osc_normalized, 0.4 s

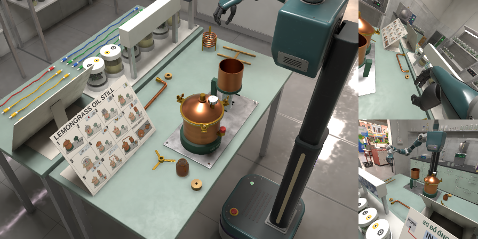R 494 -301 302, 10 16 -98, 66 73 19, 26, tips 15 27 124, 23 67 125, 6 68 125, -10 40 65, -22 39 59. Base. Camera -194 1091 1250, 39 -57 -73, -83 -56 -1

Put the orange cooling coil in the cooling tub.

[0.350, -0.345, -0.079, -0.054, 0.081, -0.434, 0.43, 0.000, -0.013, 0.003, 0.000, 0.007, 0.001, 0.000, 0.007, 0.001, 0.000, 0.000, 0.007, 0.000, 0.000, 0.000, 0.000, 0.000, 0.000]
